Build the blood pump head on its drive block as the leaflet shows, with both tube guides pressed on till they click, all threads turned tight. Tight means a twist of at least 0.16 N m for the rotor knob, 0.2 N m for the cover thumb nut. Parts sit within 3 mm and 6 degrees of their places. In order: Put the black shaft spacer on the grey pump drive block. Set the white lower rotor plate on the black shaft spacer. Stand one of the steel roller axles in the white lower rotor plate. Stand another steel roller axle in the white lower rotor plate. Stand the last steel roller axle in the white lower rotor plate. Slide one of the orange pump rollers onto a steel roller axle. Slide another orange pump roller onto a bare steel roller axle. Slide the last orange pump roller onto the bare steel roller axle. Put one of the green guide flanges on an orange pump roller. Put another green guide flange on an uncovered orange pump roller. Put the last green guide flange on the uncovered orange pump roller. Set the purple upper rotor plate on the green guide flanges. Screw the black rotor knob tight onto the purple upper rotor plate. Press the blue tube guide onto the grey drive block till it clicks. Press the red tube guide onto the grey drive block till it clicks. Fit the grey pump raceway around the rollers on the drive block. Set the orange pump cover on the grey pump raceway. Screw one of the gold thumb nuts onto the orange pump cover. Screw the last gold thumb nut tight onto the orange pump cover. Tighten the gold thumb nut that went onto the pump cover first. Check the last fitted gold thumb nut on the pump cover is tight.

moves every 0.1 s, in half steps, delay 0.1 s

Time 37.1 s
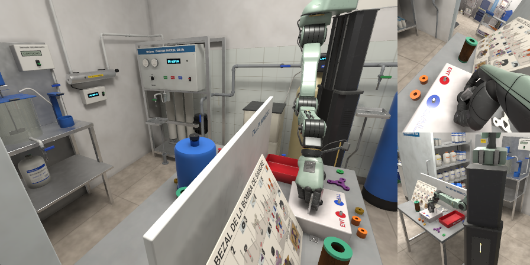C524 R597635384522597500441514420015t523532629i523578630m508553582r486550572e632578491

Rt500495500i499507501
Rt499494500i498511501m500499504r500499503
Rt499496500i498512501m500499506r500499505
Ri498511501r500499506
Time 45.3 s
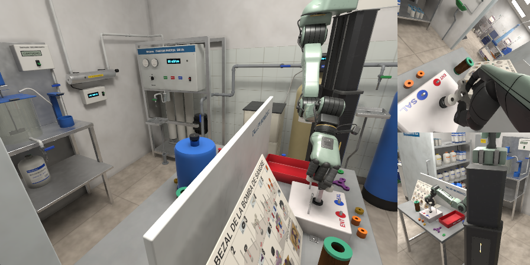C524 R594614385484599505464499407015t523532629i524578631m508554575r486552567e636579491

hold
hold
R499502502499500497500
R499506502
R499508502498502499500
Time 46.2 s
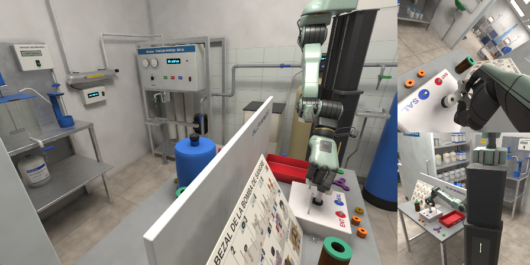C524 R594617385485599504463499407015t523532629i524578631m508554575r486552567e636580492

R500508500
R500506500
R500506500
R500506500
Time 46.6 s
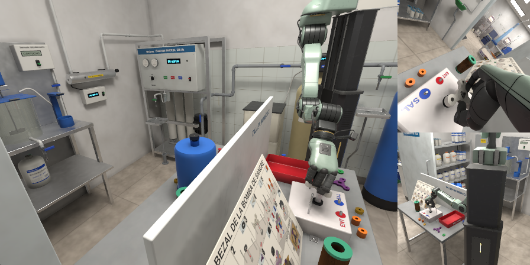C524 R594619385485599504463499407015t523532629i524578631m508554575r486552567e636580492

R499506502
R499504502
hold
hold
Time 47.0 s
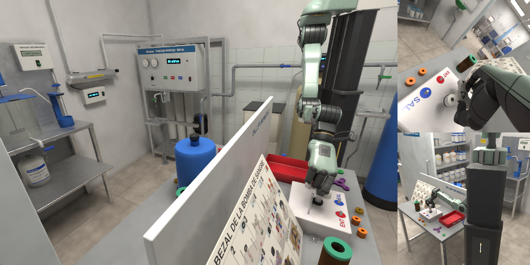C524 R594621385485599504463499407015t523532629i524578631m508554575r486552567e637581492

R500506500
R500514500
R500520500
R500526500
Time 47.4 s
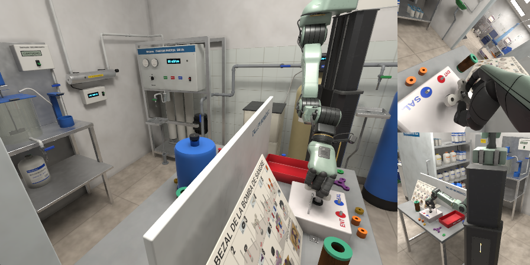C524 R594623385485599504463499407015t523532629i524578631m508554575r486552567e637581493

R500530500
R502534501
R500530500
R500524500
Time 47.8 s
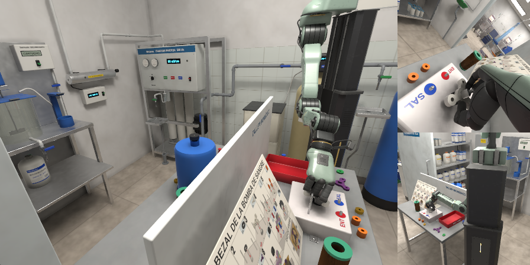C524 R594630385485599505463499407015t523532629i524578631m508554575r486552567e637581493

R500514500
R500508500
R500504500
hold
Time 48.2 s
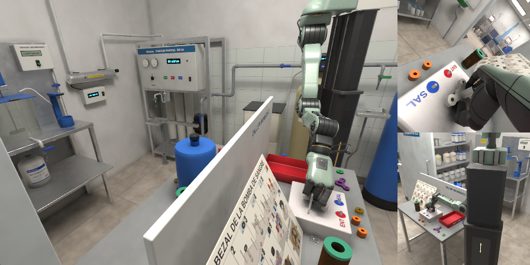C524 R594633385485599504463499407015t523532629i524578631m508554575r486552567e637581494

hold
Rt500504499i500495498
Rt500500501i500499500
Rt500499500i500501500
hold
Rt500499499i500501499
Rt500498500i500501500
Rt500494500i500505500m500500501r500500501
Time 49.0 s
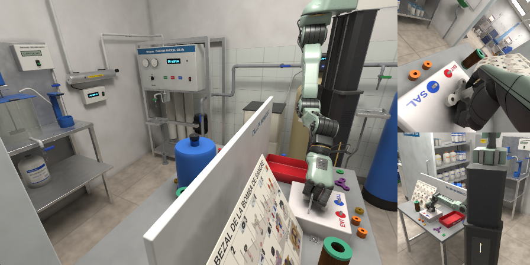C524 R594633385485599504463499407018t523531629i523580631m508554575r486552567e637581494

Rt500490501i499510500m500499506r500498505
Rt500494500i499507500m500499507r500497508
Rt499499499m500500507r500497508
Rm500500507r500499506
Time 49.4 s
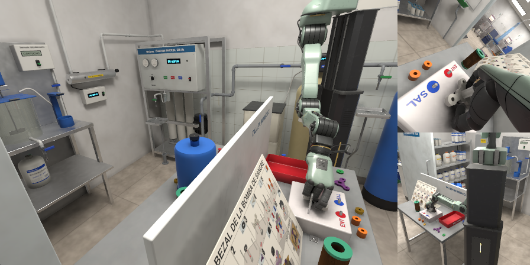C524 R594633385485599504463499407030t523522630i523589631m508553580r486550572e637581494

Rm500500506r500500504
Rt500501500m500499505
hold
Rr500500501
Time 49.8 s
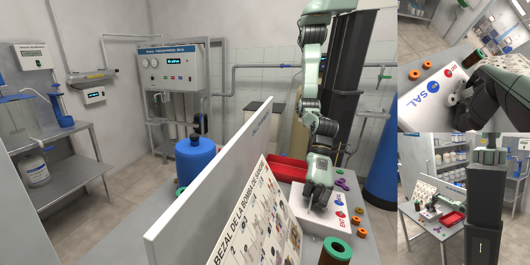C524 R594633385485599504463499407028t522524629i522589631m508552589r486549579e637581494

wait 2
R500478500
R500454500
R500434500
R499426502
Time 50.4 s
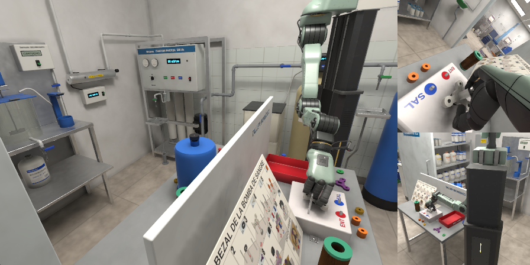C524 R594628385485599504463498407028t522524629i522589631m508552589r486549580e637581493

R500424500
R500428500
R500442500
R500460500
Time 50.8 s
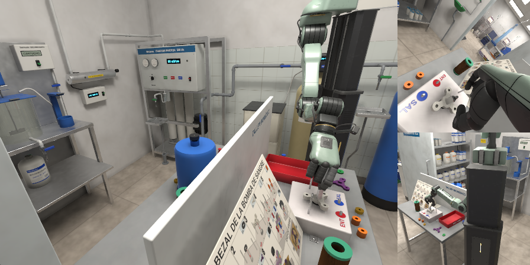C524 R594611385485599504463498407028t522524629i522589631m508552589r486549580e636579491

R500480500
hold
hold
hold
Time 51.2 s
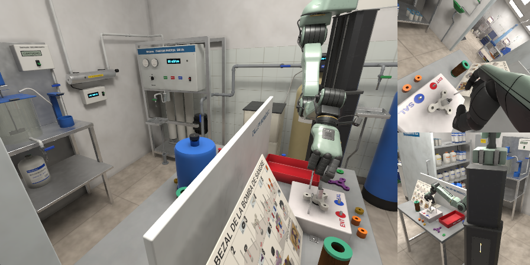C524 R594606385485599504463499407028t522524629i522589631m508552589r486549580e635578489

hold
Rt501498505i499503506
Rt500489515i497515516
Rt502475519i497528517
Rt499470513i499530509
Rt498475504i500518502
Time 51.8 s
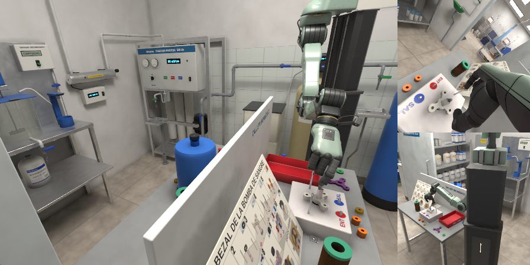C524 R594606385485599504463499407048t523512644i519606647m508552589r486549580e635578489

Rt497487499i501507499
Rt498495499
hold
hold
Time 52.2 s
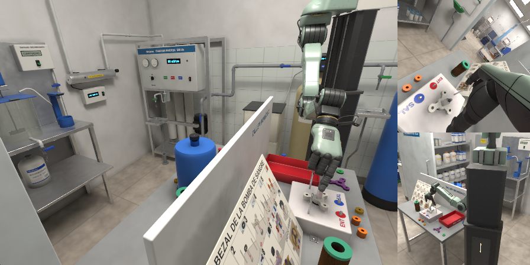C524 R594606385485599504463499407080t520488648i520621650m508552589r486549580e635578489

hold
hold
R499492502e500494500
R499478502e500480500
R500464500e500466500
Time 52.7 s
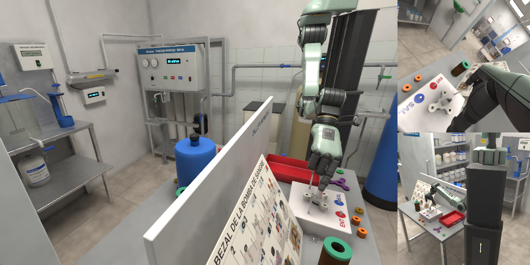C524 R594605385485599504463499407080t520487648i520620650m508552589r486549580e635578489

R500454500e501458498
R500450500e499456497
R500452500e499458497
R500458500e500460500
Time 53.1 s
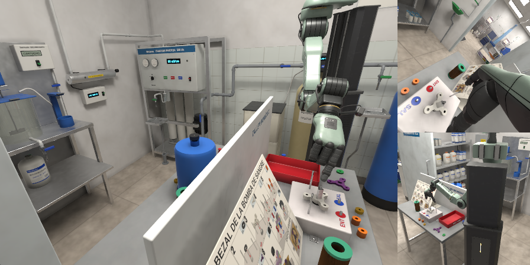C524 R594596385485599504463499407080t520487648i520620650m508552589r486549580e635569489

R500462500e500460500
R500462500e500460500
R502462501e502462501
R502464501e501462503
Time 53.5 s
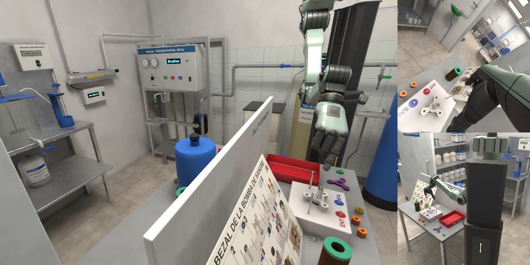C524 R594586385485599504463499407080t520487648i520620650m508552589r486549580e635560489

R499460502e500460500
R500462500e500460500
R500472500e501462503
R500488500e501478504
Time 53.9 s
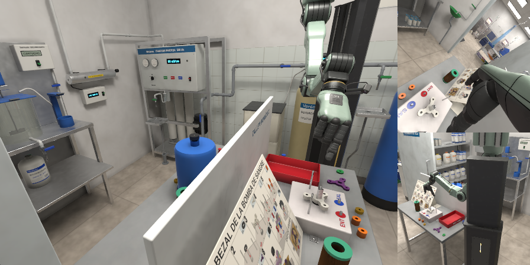C524 R594578385485599504463499407080t520487648i520620650m508552589r486549580e635551489

hold
hold
hold
hold
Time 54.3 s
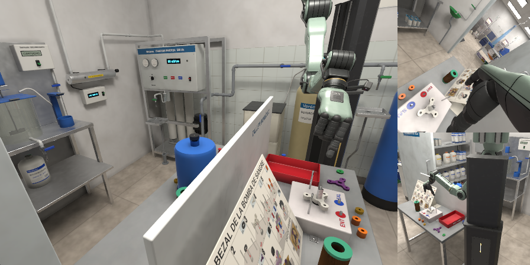C524 R594576385485599504463499407080t520487648i520620650m508552589r486549580e635548489

R498476506t500501500i500501500
R493454512t500504501i500497500
R481446529500504500500t500507501i500494500
R469448550502508501500t500509501i500491500
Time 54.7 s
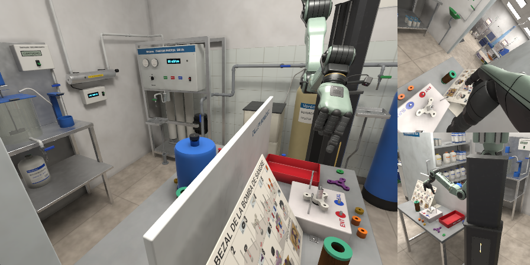C524 R593571386485599504463498407078t520489648i520619650m508552589r486549580e635548489

R462446569502510501500t500511500i500491499
R458442579500514500500t499511500i499490500
R457440578501514498500t499511500i499490500
R457440578503514499500t500510500i500490500
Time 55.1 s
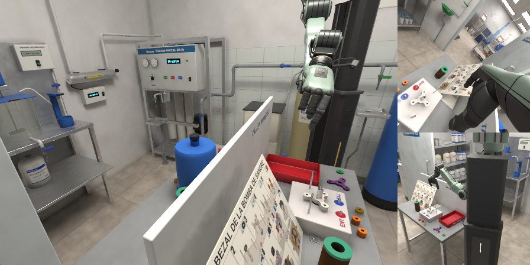C524 R585559400485599505456498410059t520502649i520607650m508552589r486549580e632550493

R458444574502514501500t500511500i500489500
R462448569502512501500t500510500i500489500
R468456559502510501500t500510500i500489500
R475464546503508499500t500510500i500489500
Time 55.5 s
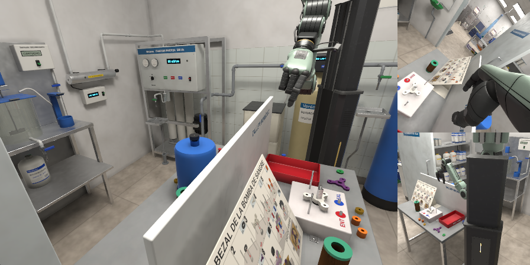C524 R576547417486599506448497415039t519515649i519593650m508552589r486549580e627550495

R487480525t500510500i501489500
R495494507502502501500t500510500
Rt501510500i501494500
Rt500503500i500498500
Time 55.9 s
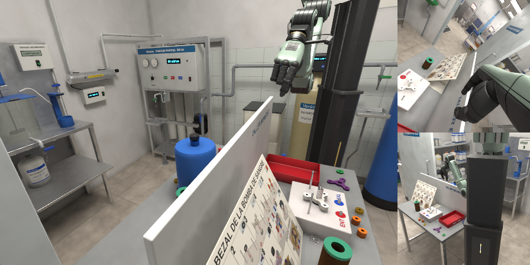C524 R573542423486599507444498417021t519527649i520580650m508552589r486549580e624549495

Rt501512497i502484496m500500499r500500499
Rt500501500i500498500m500500501r500499500 B500500497
R500500500t500503500 B500500489
Rt501507499i501495499m500501500r500500499 B500500478
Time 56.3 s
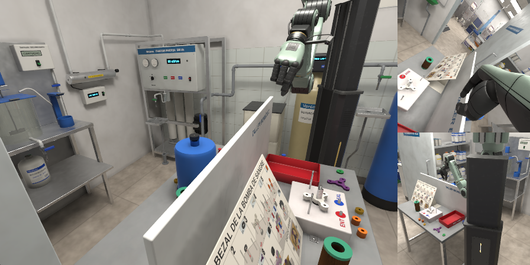C524 R573542423486599507444498417005t520537648i522569648m508552589r486549579e624549495

R497500501t500499500i500502500r500501500 B500500468
Rt499500501 B500500460
Rt499497501m500500501r500500501 B501500453
B501500447
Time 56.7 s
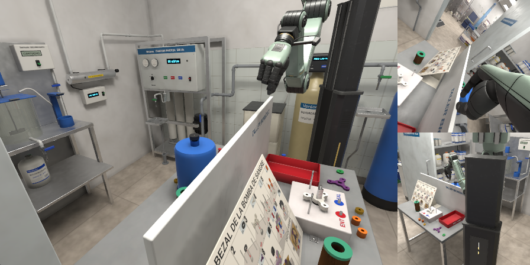C524 R562542433487599509437498423008t520537648i521573649m508553589r486549579e620549500

R500500502 B500500442
B500500439
B501500438
R500498502 B501500439
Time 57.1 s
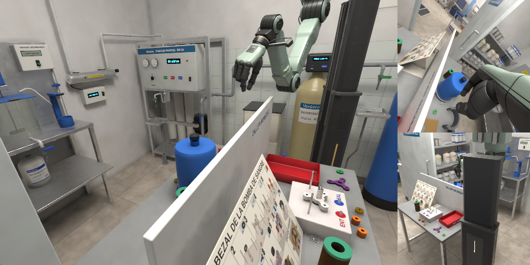C524 R544542455489599511424498435009t519536649i521575650m508553590r486549580e612549511

B500500440
R500500500 B500500444
B500500449
B501500456
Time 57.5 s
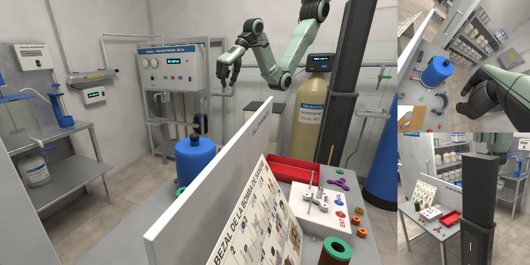C524 R529542481491599513413498450009t519536649i521575650m508553590r486549580e607549523

B501500463
B500500473
R500500498 B500500482
R503500495 B500500492
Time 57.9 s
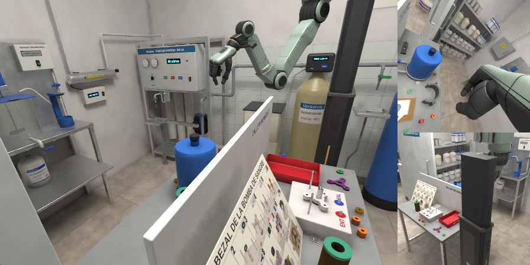C524 R523542498492599513408498461009t519536649i521575650m508553590r486549580e605549531

B502500499
B508500501
B515500501
B521500500
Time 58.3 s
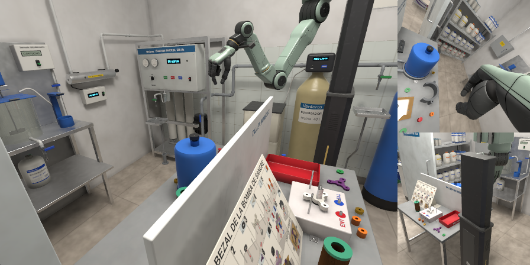C524 R522542500492599514408498462009t519536649i521575650m508553590r486549580e604549533

B527500500
B533500500
B539500501
B544500501
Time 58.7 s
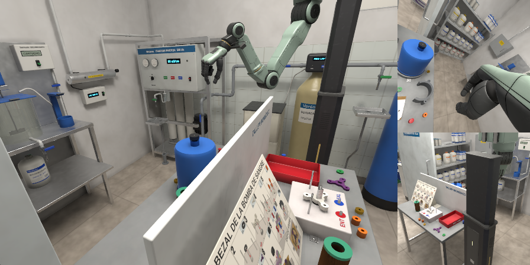C524 R512542507492599514408498462009t519536649i521575650m508553590r486549580e594549539

B548500501
R497500503 B552500500
B555500500
B558500500
